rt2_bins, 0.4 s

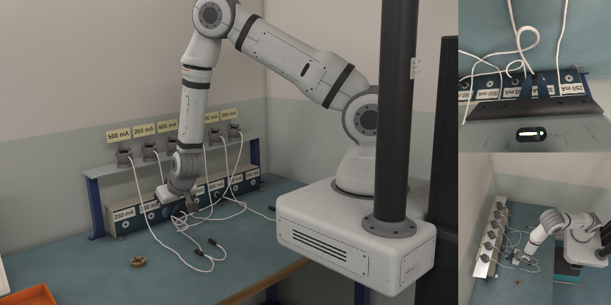R 577 227 71, 61 -1 -79, 1 100 -1, 10. Camera -422 754 545, 77 -59 -26, -62 -78 -6

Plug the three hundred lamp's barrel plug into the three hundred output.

0 153 139 108 128 128 128 254
